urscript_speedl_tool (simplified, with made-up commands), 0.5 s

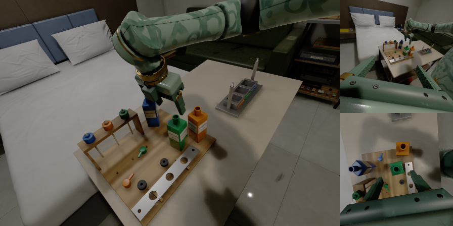R -34 285 348, 17 96 22, 79 0 -61, 74. L -18 84 -228, -25 35 90, 97 6 25, 110. Base. Camera 509, -8 67 74, 99 12 0

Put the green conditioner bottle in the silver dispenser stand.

right: speedl(in_tool([-0.019, -0.002, 0.166, 0.01, -0.01, -0.03]), a=5)
right: rq_move(83)
left: speedl(in_tool([0.000, 0.000, 0.000, 0.00, 0.00, 0.00]), a=5)
left: rq_move(0)
set_base([0.000, 0.000, 0.000])
